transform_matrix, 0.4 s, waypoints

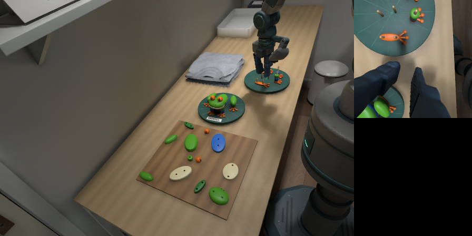R 342 -283 136, -7 4 -100, -80 59 8, 24. Base. Camera 302 673 748, 38 -65 -66, -92 -35 -18
matrix: -0.590 -0.804 -0.071 0.342 -0.807 0.589 0.040 -0.283 0.010 0.081 -0.997 0.136; gripper: 0.024
base: 0.000 0.000 0.000

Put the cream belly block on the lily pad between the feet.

matrix: -0.632 -0.772 -0.065 0.415 -0.775 0.630 0.054 -0.146 -0.001 0.085 -0.996 0.149
